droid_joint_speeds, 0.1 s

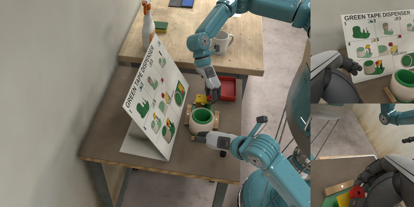R joints 101 35 -106 90 130 -60 -71, 457 -96 106, 0 0 -100, -37 93 0, 20, tips 15 29 124, 24 64 126, 6 64 125. L joints 35 38 -11 119 68 -81 40, 475 163 177, -12 -61 -78, -98 20 0, 96, tips 15 12 123, 21 -106 124, 4 -106 125. Torso joints 312. Base. Camera 653 776 989, 2 -69 -72, -100 0 -3

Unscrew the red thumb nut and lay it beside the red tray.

[-0.04, -0.74, 0.03, -0.95, 0.15, -1.41, -1.81, 0.95, 0.000, 0.000, 0.000, 0.000, 0.000, 0.000, 0.000, 0.000, 0.000, 0.02, 0.01, 0.01, 0.02, 0.01, -0.02, 0.03, 0.00, 0.000, 0.000, 0.000, 0.000, 0.000, 0.000, 0.000, 0.000, 0.000, -0.009, 0.000, 0.000, 0.00]
